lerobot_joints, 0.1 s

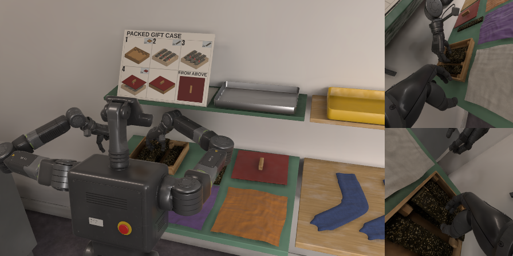R joints 96 8 -81 71 90 -57 -36, 586 114 820, 24 0 -97, -2 100 0, 36, tips 15 20 124, 24 72 125, 6 71 126, -10 42 58, -22 42 52. L joints 69 81 -42 126 93 -65 -3, 441 279 889, 9 1 -100, -70 71 -6, 46, tips 15 -16 125, 24 -77 125, 7 -77 126, -10 -40 66, -21 -39 59. Torso joints 152. Base. Camera -766 -547 1788, 82 29 -50, 31 -95 -5
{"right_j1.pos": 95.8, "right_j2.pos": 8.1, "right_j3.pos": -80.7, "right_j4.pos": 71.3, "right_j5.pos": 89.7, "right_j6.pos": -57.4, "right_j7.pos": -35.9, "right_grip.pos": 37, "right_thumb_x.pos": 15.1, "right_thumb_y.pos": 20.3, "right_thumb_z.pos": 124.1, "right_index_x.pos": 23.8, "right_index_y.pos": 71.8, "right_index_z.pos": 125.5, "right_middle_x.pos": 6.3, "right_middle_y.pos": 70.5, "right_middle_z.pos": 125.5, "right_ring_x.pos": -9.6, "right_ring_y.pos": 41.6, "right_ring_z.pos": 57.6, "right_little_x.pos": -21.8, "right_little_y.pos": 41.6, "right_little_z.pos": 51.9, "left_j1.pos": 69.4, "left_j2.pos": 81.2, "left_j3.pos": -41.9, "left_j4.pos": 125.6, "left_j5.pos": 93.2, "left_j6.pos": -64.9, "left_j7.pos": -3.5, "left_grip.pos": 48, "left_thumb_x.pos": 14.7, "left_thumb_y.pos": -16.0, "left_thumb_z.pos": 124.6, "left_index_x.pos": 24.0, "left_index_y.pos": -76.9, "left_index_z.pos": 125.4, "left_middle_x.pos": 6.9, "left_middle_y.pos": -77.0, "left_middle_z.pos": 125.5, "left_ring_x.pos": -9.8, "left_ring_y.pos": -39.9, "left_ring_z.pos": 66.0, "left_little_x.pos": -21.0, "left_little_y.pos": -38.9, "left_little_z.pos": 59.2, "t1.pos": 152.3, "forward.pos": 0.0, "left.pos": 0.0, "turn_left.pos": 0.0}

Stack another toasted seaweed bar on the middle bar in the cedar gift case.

{"right_j1.pos": 95.7, "right_j2.pos": 8.1, "right_j3.pos": -80.6, "right_j4.pos": 71.1, "right_j5.pos": 89.9, "right_j6.pos": -57.6, "right_j7.pos": -36.4, "right_grip.pos": 22, "right_thumb_x.pos": 15.8, "right_thumb_y.pos": 26.9, "right_thumb_z.pos": 122.8, "right_index_x.pos": 22.9, "right_index_y.pos": 68.2, "right_index_z.pos": 124.5, "right_middle_x.pos": 6.2, "right_middle_y.pos": 67.0, "right_middle_z.pos": 124.3, "right_ring_x.pos": -9.7, "right_ring_y.pos": 41.0, "right_ring_z.pos": 58.2, "right_little_x.pos": -21.3, "right_little_y.pos": 40.8, "right_little_z.pos": 52.6, "left_j1.pos": 69.4, "left_j2.pos": 81.1, "left_j3.pos": -41.9, "left_j4.pos": 125.5, "left_j5.pos": 93.2, "left_j6.pos": -64.8, "left_j7.pos": -3.5, "left_grip.pos": 48, "left_thumb_x.pos": 14.8, "left_thumb_y.pos": -16.1, "left_thumb_z.pos": 124.6, "left_index_x.pos": 24.1, "left_index_y.pos": -76.8, "left_index_z.pos": 125.4, "left_middle_x.pos": 6.8, "left_middle_y.pos": -77.1, "left_middle_z.pos": 125.5, "left_ring_x.pos": -9.8, "left_ring_y.pos": -40.0, "left_ring_z.pos": 65.5, "left_little_x.pos": -20.7, "left_little_y.pos": -38.9, "left_little_z.pos": 59.3, "t1.pos": 152.3, "forward.pos": 0.0, "left.pos": 0.0, "turn_left.pos": 0.0}
